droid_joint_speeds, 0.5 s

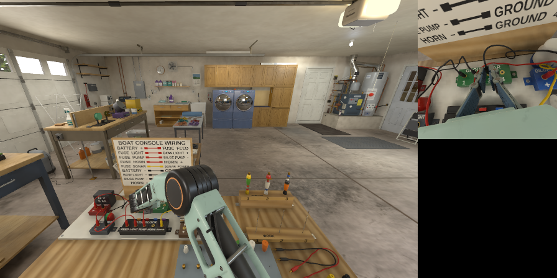R joints -33 53 16 80 -88 34 102, 662 431 79, 73 10 -68, 15 -99 1, 10. Torso joints 325. Base. Camera 13 136 682, 94 1 -34, 1 -100 0

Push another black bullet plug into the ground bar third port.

[-0.02, 0.03, -0.02, 0.00, -0.04, -0.01, 0.06, 1.00, 0.000, 0.000, 0.000, 0.000]
